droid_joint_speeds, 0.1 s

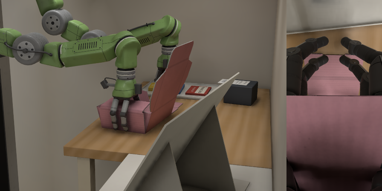R joints -13 3 60 36 42 -123 -30, 550 -90 18, 0 -1 -100, 6 100 -1, 59, tips 18 -38 147, 18 38 147, -18 40 147, -18 -37 146. L joints 9 18 33 59 50 -140 -141, 576 295 43, 0 6 -100, 100 -7 -1, 19, tips 19 18 146, 18 -17 147, -18 -18 147, -18 18 147. Torso joints 701. Base. Camera 1074 -1336 464, -34 91 -25, 94 35 0

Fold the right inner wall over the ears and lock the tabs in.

[0.00, 0.00, 0.00, 0.00, 0.00, 0.00, 0.00, 0.53, 0.000, 0.000, 0.000, 0.000, -0.010, -0.003, 0.000, 0.000, 0.000, 0.000, 0.000, 0.000, 0.04, -0.01, 0.33, -0.28, 0.28, -0.20, 0.93, 0.70, 0.000, 0.050, 0.000, 0.000, -0.060, 0.000, 0.000, -0.050, 0.000, 0.000, 0.050, 0.000, 0.000, 0.000, 0.000, 0.00]
